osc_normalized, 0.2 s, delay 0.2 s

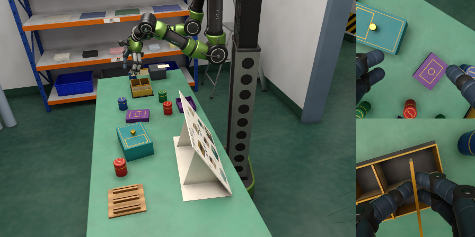R 542 -177 133, 18 -7 -98, 7 -99 9, 0, tips 0 -9 144, 12 6 146, -12 7 146. L 468 275 335, 29 25 -93, 64 -77 -1, 72, tips 0 45 145, 12 -44 147, -12 -44 147. Base. Camera 155 1532 867, 6 -84 -54, -100 -4 -5

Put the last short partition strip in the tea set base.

[0.000, 0.001, -0.007, 0.009, 0.001, 0.000, 1.00, 0.000, 0.000, 0.000, 0.000, 0.000, 0.000, 0.000, 0.000, 0.000, 0.000, 0.000, 0.000, 0.000, 0.000, 0.000, -0.14, 0.000, 0.000, 0.000, 0.000, 0.000, 0.000, 0.000, 0.000, 0.000, 0.000, 0.000, 0.000]
